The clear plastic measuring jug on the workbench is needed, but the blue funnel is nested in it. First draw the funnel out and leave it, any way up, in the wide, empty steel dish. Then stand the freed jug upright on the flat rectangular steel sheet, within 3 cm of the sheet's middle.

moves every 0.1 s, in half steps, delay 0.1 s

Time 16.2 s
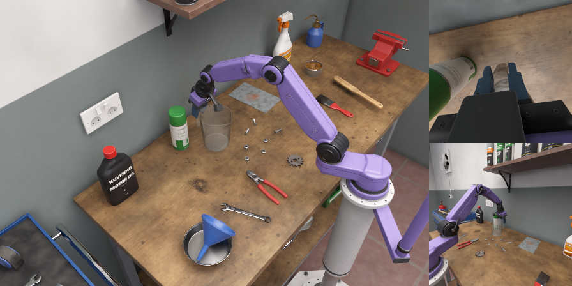C546 R473754530477595521568500573026e537673483

R514442524
R527434540
R543452563500502500500
R552480581
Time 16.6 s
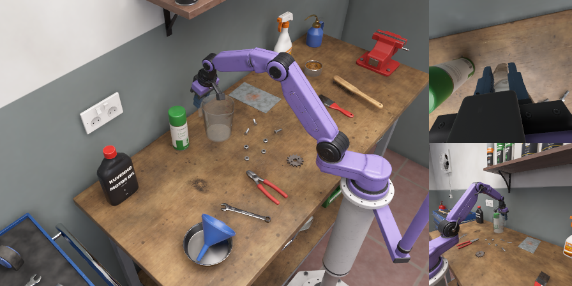C546 R476743536477595521568500573026e541670485

R558494589500502500500
R559498591499504498500
R559500591
R558500589500502500500
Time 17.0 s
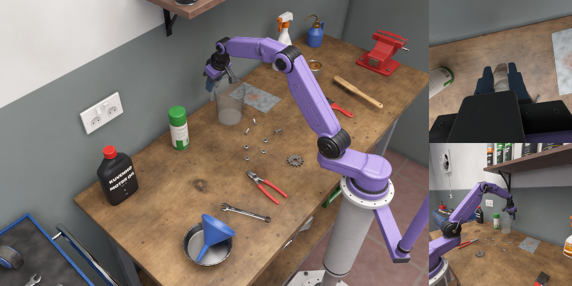C546 R489740555477595522570500572026e547671495

R558500589500504500500
R559500591
R561502590502502499500
R560502588500502500500
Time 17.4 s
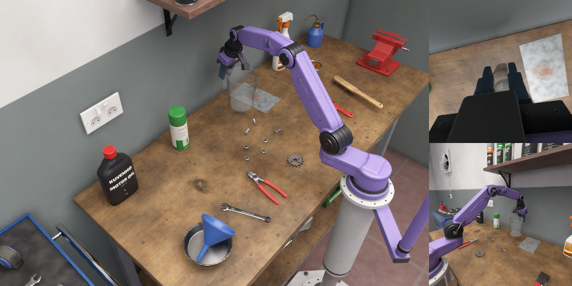C546 R501740575478595522571500570026e553676508

R553508583500504500500
R548514577
R536514555
R527512537
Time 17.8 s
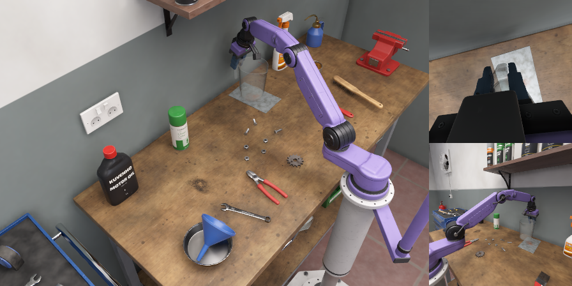C546 R513742593478595523572500569026e558686521

R510506515
R504502505
R500498500
hold
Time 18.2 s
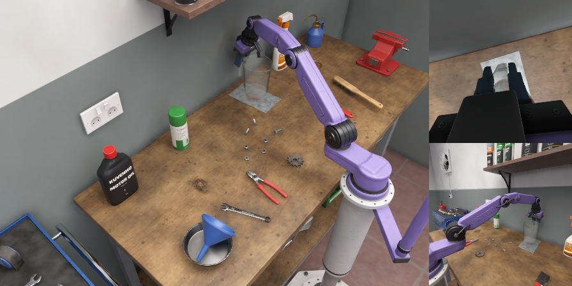C546 R517744598478595523572500569026e560690525

R500502500
R500514500
R502526499
R500534497
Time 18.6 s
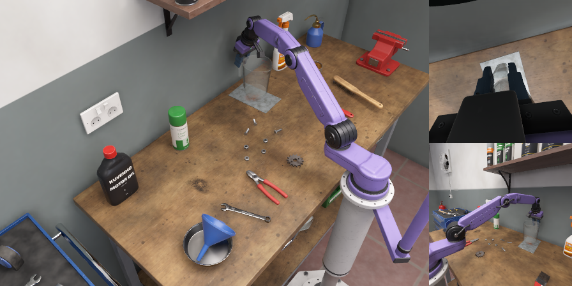C546 R517745598478595523573500569026e560690525

R500534497499500498500
R499526498
R500518500
R502510499
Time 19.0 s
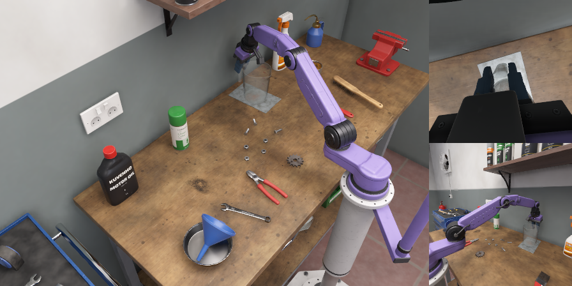C546 R517752598479595523573500569026e560691525

hold
hold
R500502500500500500524
hold
hold
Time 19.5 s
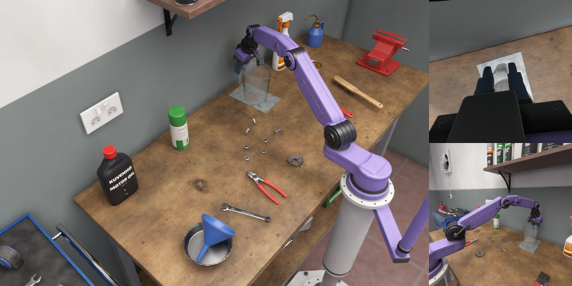C546 R517753598478595523573500569026e560691525

hold
hold
hold
R500496500
R505482496
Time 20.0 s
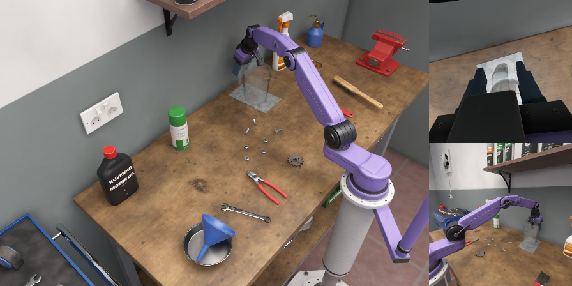C546 R517754598478595523573500569050e560691525

R508464491
R513442484
R518422481
R519414479
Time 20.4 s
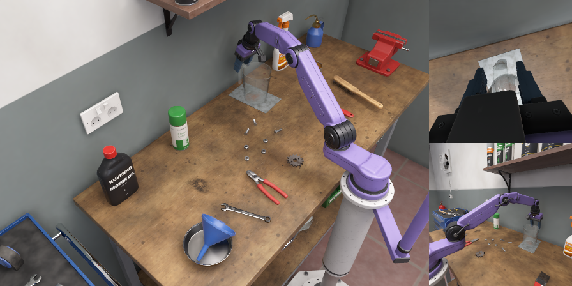C546 R518746596478595523573500569050e561686523

R518418481
R514436486
R510458490
R503480495
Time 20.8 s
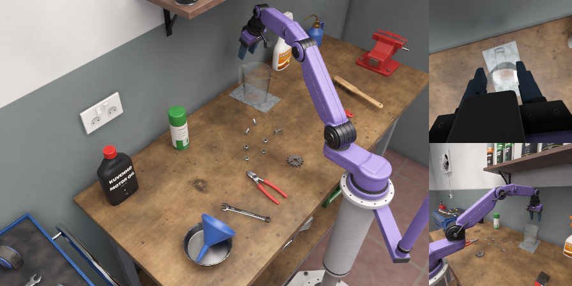C546 R522729592478595523573500569050e564678519

R502494499
hold
hold
hold
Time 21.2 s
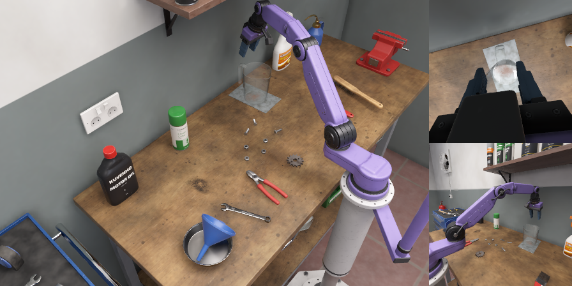C546 R523726592478595523573500569050e565677518

hold
hold
hold
hold
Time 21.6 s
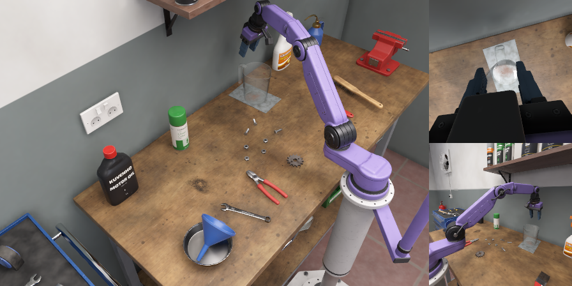C546 R523726592478595523573500569050e565677518

hold
hold
hold
hold
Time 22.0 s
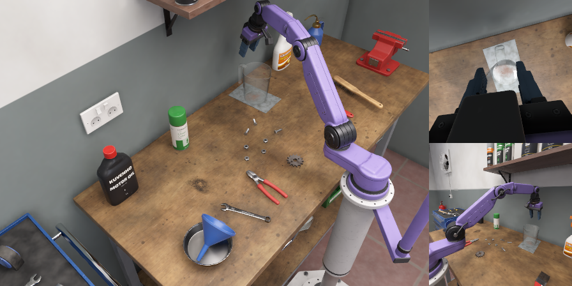C546 R523726592478595523573500569050e565677518

done
